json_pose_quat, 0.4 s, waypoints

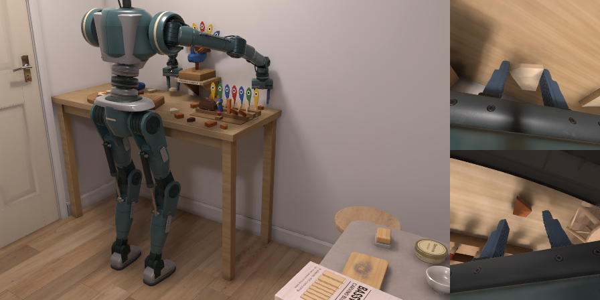R 575 -395 46, 0 0 -100, 49 -87 0, 53. L 546 183 53, 0 -1 -100, -25 97 -1, 47. Base. Camera -1442 -1465 643, 78 51 -36, 54 -84 0
{"right": {"position": [0.575, -0.395, 0.046], "rotation": [0.000, -0.967, -0.255, 0.002], "gripper": 0.053}, "left": {"position": [0.546, 0.183, 0.053], "rotation": [0.003, 0.126, -0.992, 0.004], "gripper": 0.047}, "base": [0.000, 0.000, 0.000]}

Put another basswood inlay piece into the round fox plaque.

{"left": {"position": [0.505, 0.228, 0.073], "rotation": [0.003, 0.406, -0.914, 0.001], "gripper": 0.045}, "base": [0.000, 0.001, 0.000]}
